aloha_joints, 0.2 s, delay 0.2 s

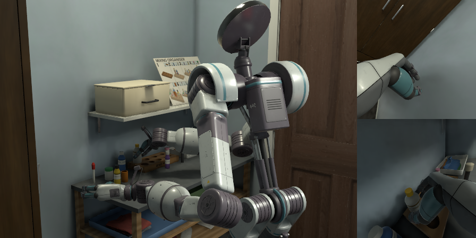R joints 62 7 -68 88 -11 -81 132, 780 193 86, 54 47 -70, 68 -74 2, 62, tips 22 16 153, 30 99 154, 6 99 155. L joints -27 15 22 126 -62 -52 172, 333 615 98, 91 38 -18, 37 -93 -8, 22, tips 21 -37 154, 30 -80 155, 6 -79 155. Torso joints 510. Base. Camera -1296 1068 718, 86 -47 -19, -48 -88 0
[-0.480, 0.263, 0.381, 2.205, -1.075, -0.900, 3.009, 0.19, 0.021, -0.037, 0.154, 0.030, -0.080, 0.155, 0.006, -0.079, 0.155, 1.088, 0.124, -1.193, 1.544, -0.194, -1.407, 2.301, 0.52, 0.022, 0.016, 0.153, 0.030, 0.099, 0.154, 0.006, 0.099, 0.155, 0.510, 0.000, 0.000, 0.000]

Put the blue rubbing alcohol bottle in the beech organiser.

[-0.480, 0.263, 0.380, 2.203, -1.076, -0.899, 3.009, 0.19, 0.022, -0.037, 0.154, 0.030, -0.079, 0.155, 0.006, -0.078, 0.155, 1.065, 0.183, -1.198, 1.653, -0.193, -1.454, 2.300, 0.52, 0.022, 0.016, 0.153, 0.030, 0.099, 0.154, 0.006, 0.099, 0.155, 0.511, 0.000, 0.000, 0.000]
